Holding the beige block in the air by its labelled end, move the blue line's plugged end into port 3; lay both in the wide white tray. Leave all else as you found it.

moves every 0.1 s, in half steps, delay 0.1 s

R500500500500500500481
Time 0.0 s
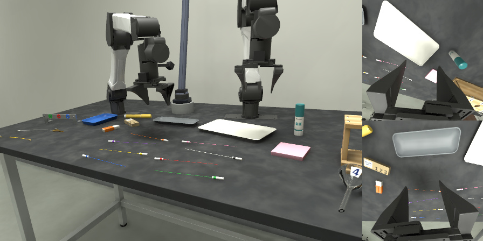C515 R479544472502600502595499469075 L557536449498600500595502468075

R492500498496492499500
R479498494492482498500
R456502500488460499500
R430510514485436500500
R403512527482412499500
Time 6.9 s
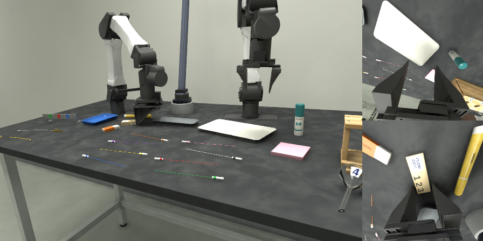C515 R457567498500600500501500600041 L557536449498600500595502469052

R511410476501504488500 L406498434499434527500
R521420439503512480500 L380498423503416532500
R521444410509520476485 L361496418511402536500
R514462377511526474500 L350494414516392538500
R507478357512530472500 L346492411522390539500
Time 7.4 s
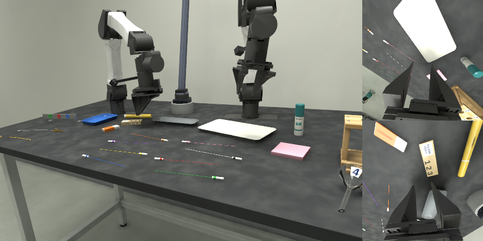C515 R459555488509600498509501600029 L543536440486599500599514505042

R491486346509530469500 L355492416525394536500
R477484344503530466500 L370492422526404532500
R467490343497526466500 L396494435524424525500
R462498346491524466500 L421496449517444519500
R452508354490520468500 L444496462511462513500
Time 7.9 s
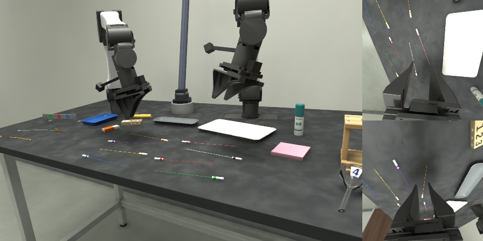C515 R454551456525596492531500595026 L523536429471596503580523555042

R440516359488520468500
R420524357486520469500 L473496478
R402528360483522470500
R394530368482522474500
R398528382482518476500
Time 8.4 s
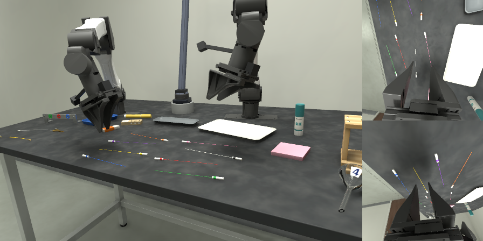C515 R438554431536591480548500588026 L520535427468595503572523566042

R420524407485512481500
R446520433487506486500
R473514457
hold
hold
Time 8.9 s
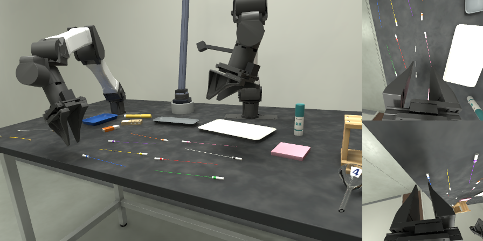C515 R423557419540587470557502582026 L520535427468595503572522566042

hold
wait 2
R524528490499492496500
R537546494501490496500
R553562496504486495500
R563578499505484495500
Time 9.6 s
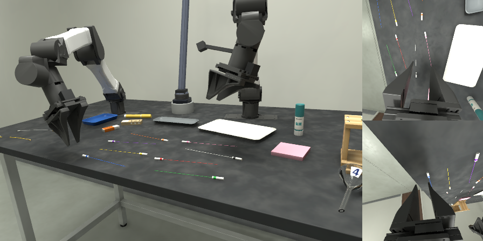C515 R424557418541586470556502583026 L520535427468595503572522566042

R557588504507488496500
R541586503509494498500
R525576501506500500500
R514560496504502501500
R507548496504502501500
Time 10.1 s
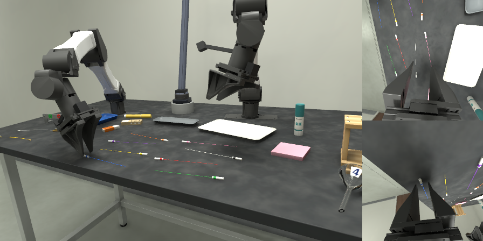C515 R432566419543587475551499586026 L520535427468595503572523566042

hold
hold
R507544498504502501480
hold
R506544500
hold
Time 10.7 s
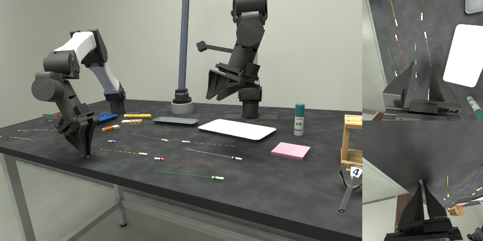C515 R432567418543586473552501585005 L520535427468595503572523566042

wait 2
R506496508504500499500 L476490489509488507500
R508456508502500501500 L466478488520476510500
R518432503497496503500 L444466470536454514500
R533416493490492507500 L428460455551436516500
R560416477478484512500 L413460440563422520500
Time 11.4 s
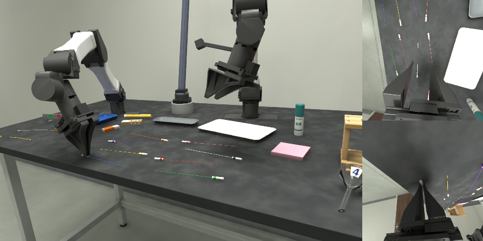C515 R432566418543587474552500586005 L517533424465594503566522571042

R587424470469478514500 L407468432567418519500
R613424474464474517500 L409484433557426518500
R631414470458470517500 L412500436543438516500
R641404473452468516500 L421518463528456512500
R640404481453470514500 L429532488
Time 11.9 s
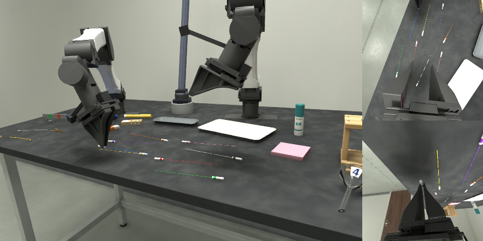C515 R448558416541586471541511591005 L504528411453587511532506595042

R628408488456472510500 L437540501509484507500
R610414493460476508500 L449548513507490504500
R582428496467482507500 L462532510503494503500
R557438497474488505500 L474512503499496504500
R529448494
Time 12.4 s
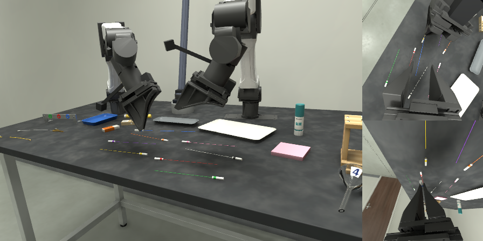C515 R474547416544582464522529593005 L495536413451586515522496598042

R509454490
R497456487483500501500
hold
hold
hold
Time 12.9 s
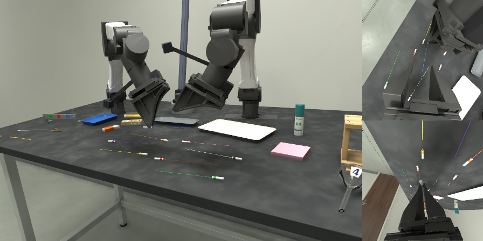C515 R478546417544582462519532593005 L494537412451586514521497598042

R496460491 L483498501496498505500
L475504501494498507500
L465514507494500507500
L456520510493502509500
L450522515493502510500
